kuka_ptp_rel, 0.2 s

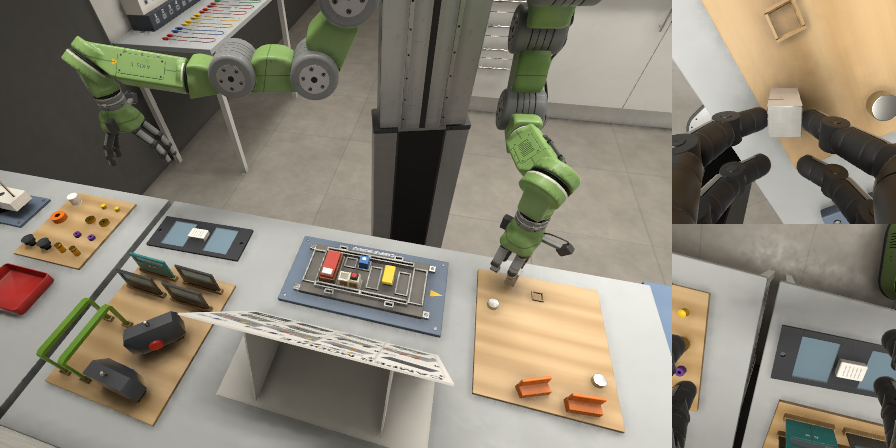R joints 90 27 54 22 134 129 -46, 80 -753 203, 0 0 -100, 0 100 0, 126, tips 18 -74 147, 18 74 147, -18 74 147, -18 -74 147. L joints -10 -35 48 92 133 131 -80, 356 145 57, 0 0 -100, 74 -68 0, 20, tips 18 18 147, 18 -18 147, -18 -17 146, -18 18 146. Torso joints 827. Base. Camera 853 -200 776, -67 -5 -74, -1 100 -6

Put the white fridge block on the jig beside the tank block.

L: GRIP(17.0)
L: SET_thumb({thumb_x 0.0, thumb_y 3.1, thumb_z -0.6})
L: SET_index({index_x 0.0, index_y -2.1, index_z -0.7})
L: SET_middle({middle_x 0.0, middle_y 2.8, middle_z 0.3})
L: SET_ring({ring_x 0.0, ring_y -1.8, ring_z 0.2})
